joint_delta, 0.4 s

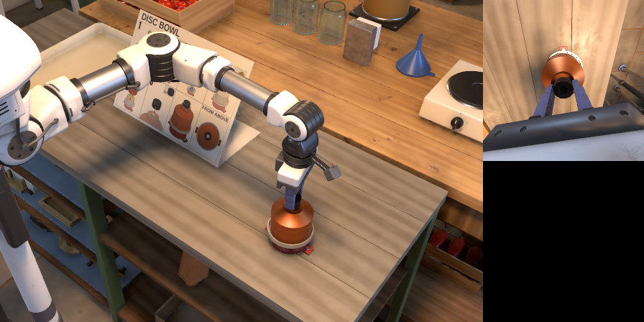R joints 4 93 93 87 87 89 167, 623 -419 146, 1 2 -100, -98 -20 -1, 35. Torso joints 686. Base. Camera -152 -868 1087, 58 45 -68, 62 -79 1

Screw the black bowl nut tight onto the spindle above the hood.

R501500500498500500501510 B500500500
